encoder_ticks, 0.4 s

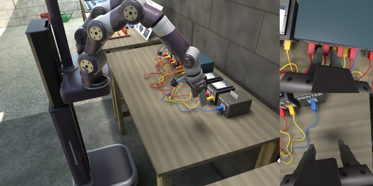R joints 33 25 25 87 18 31 -48, 482 -414 151, 28 1 -96, 1 -100 -1, 60. L joints -16 44 10 88 -22 9 36, 607 50 115, 49 -7 -87, -3 -100 7, 24. Torso joints 748. Base. Camera 29 -1123 732, 21 81 -55, 96 -29 -6
2418,2333,2333,3033,2258,2399,1504,60,1871,2546,2160,3054,1798,2151,2453,24,748,0,0,2048

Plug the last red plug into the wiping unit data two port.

2417,2333,2333,3033,2257,2399,1505,60,1836,2413,2176,3166,1781,2261,2501,54,748,0,0,2048
